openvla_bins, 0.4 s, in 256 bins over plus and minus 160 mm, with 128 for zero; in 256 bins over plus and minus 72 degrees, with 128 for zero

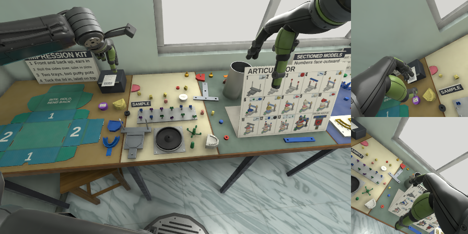R 204 -115 359, 0 64 77, -10 -76 64, 96, tips 15 -12 123, 24 105 124, 6 106 125, -10 40 66, -21 39 60. L -230 -192 581, -4 54 84, 25 82 -51, 28, tips 15 -26 125, 23 -68 126, 6 -68 125, -10 -40 66, -22 -39 60. Base. Camera 562, 0 -64 -77

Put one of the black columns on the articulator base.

128 128 128 128 128 128 255 128 128 128 128 128 128 128 128 128 128 128 128 128 128 128 128 128 128 128 128 128 73 128 128 128 128 128 128 128 128 128 128 128 128 128 128 128 140 96 128
